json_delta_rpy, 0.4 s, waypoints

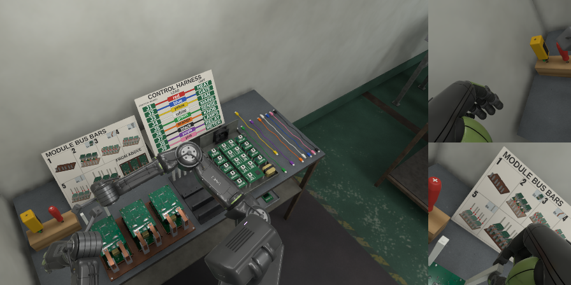R 612 -182 233, 0 1 -100, 77 -64 0, 0, tips 15 37 124, 16 58 125, 7 45 63, -10 42 56, -22 42 51. L 539 80 381, 0 0 -100, -99 -14 0, 65, tips 15 -6 124, 21 -87 125, 4 -87 125, -13 -87 122, -28 -90 109. Base. Camera 92 278 1339, 13 -62 -78, -96 -27 5

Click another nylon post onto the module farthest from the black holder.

{"right": {"position": {"x": 1.2, "y": -4.6, "z": -10.2}, "thumb": {"thumb_x": 1.0, "thumb_y": 11.0, "thumb_z": -3.8}, "index": {"index_x": 1.8, "index_y": -10.6, "index_z": -4.1}, "middle": {"middle_x": -0.1, "middle_y": 0.2, "middle_z": 0.4}, "ring": {"ring_x": -0.5, "ring_y": -0.5, "ring_z": 0.6}, "little": {"little_x": 0.7, "little_y": -0.8, "little_z": 0.6}}, "left": {"position": {"x": -0.2, "y": -0.2, "z": 0.0}, "grip": 0.69, "thumb": {"thumb_x": 0.1, "thumb_y": 0.2, "thumb_z": -0.3}, "middle": {"middle_x": -0.3, "middle_y": -0.2, "middle_z": 0.0}, "ring": {"ring_x": 0.0, "ring_y": -0.2, "ring_z": 0.0}, "little": {"little_x": 0.6, "little_y": 0.1, "little_z": -0.2}}, "base": {"forward": 0.0, "left": 0.1, "turn_left": 0.0}}
